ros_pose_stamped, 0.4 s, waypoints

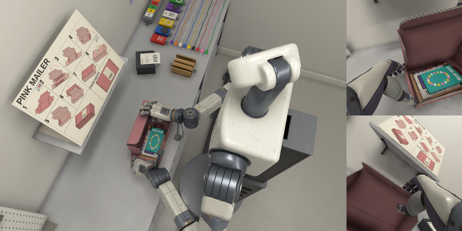R 441 -47 971, 65 3 -76, 76 3 65, 41, tips 15 21 124, 21 77 125, 4 76 125, -13 74 122, -27 75 109. L 392 124 841, 4 -44 -90, -99 -12 2, 86, tips 17 5 125, 21 -97 126, 4 -95 126, -13 -94 122, -27 -93 108. Base. Camera 164 411 2122, 13 -40 -91, -94 -33 1
right_pose: {position: {x: 0.4410, y: -0.0467, z: 0.9708}, orientation: {x: 0.648, y: 0.679, z: 0.250, w: 0.237}}
right_gripper: {position: 0.0408}
right_thumb: {thumb_x: 0.0145, thumb_y: 0.0208, thumb_z: 0.1242}
right_index: {index_x: 0.0212, index_y: 0.0768, index_z: 0.1252}
right_middle: {middle_x: 0.0038, middle_y: 0.0764, middle_z: 0.1250}
right_ring: {ring_x: -0.0128, ring_y: 0.0741, ring_z: 0.1218}
right_little: {little_x: -0.0273, little_y: 0.0754, little_z: 0.1089}
left_pose: {position: {x: 0.3916, y: 0.1240, z: 0.8405}, orientation: {x: 0.731, y: -0.643, z: 0.165, w: 0.159}}
left_gripper: {position: 0.0860}
left_thumb: {thumb_x: 0.0169, thumb_y: 0.0050, thumb_z: 0.1251}
left_index: {index_x: 0.0213, index_y: -0.0968, index_z: 0.1261}
left_middle: {middle_x: 0.0041, middle_y: -0.0952, middle_z: 0.1255}
left_ring: {ring_x: -0.0129, ring_y: -0.0935, ring_z: 0.1217}
left_little: {little_x: -0.0273, little_y: -0.0933, little_z: 0.1077}
base: {forward: 0.0000, left: 0.0000, turn_left: 0.000}

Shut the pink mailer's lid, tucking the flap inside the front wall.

right_pose: {position: {x: 0.4311, y: -0.0459, z: 0.9866}, orientation: {x: 0.664, y: 0.698, z: 0.193, w: 0.185}}
right_gripper: {position: 0.0503}
right_thumb: {thumb_x: 0.0155, thumb_y: 0.0145, thumb_z: 0.1242}
right_index: {index_x: 0.0207, index_y: 0.0798, index_z: 0.1252}
right_middle: {middle_x: 0.0037, middle_y: 0.0799, middle_z: 0.1251}
right_ring: {ring_x: -0.0128, ring_y: 0.0804, ring_z: 0.1218}
right_little: {little_x: -0.0273, little_y: 0.0817, little_z: 0.1090}
left_pose: {position: {x: 0.3908, y: 0.1220, z: 0.8304}, orientation: {x: 0.732, y: -0.642, z: 0.165, w: 0.155}}
left_gripper: {position: 0.0706}
left_thumb: {thumb_x: 0.0149, thumb_y: -0.0059, thumb_z: 0.1268}
left_index: {index_x: 0.0212, index_y: -0.0939, index_z: 0.1268}
left_middle: {middle_x: 0.0041, middle_y: -0.0949, middle_z: 0.1255}
left_ring: {ring_x: -0.0129, ring_y: -0.0933, ring_z: 0.1217}
left_little: {little_x: -0.0282, little_y: -0.0949, little_z: 0.1069}
